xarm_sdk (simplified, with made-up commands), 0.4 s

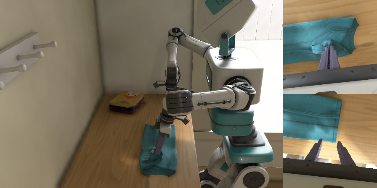R 316 -147 81, 0 0 -100, 0 -100 0, 52. L 383 151 59, 25 0 -97, -1 100 0, 3. Base. Camera 329 1361 887, 9 -91 -40, -100 -8 -4
right.set_servo_cartesian([316.2, -147.3, 80.7, -179.8, -0.3, -0.2])
right.set_gripper_position(343)
left.set_servo_cartesian([383.2, 151.1, 59.1, 179.8, 14.4, -179.8])
left.set_gripper_position(23)
base.move(0.0, 0.0, 0.0)

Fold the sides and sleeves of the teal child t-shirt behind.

right.set_servo_cartesian([316.2, -147.3, 80.8, -179.8, -0.3, -0.2])
left.set_servo_cartesian([368.8, 151.4, 44.4, 179.8, 19.3, -179.8])
left.set_gripper_position(24)
base.move(-0.2, 0.0, 0.0)
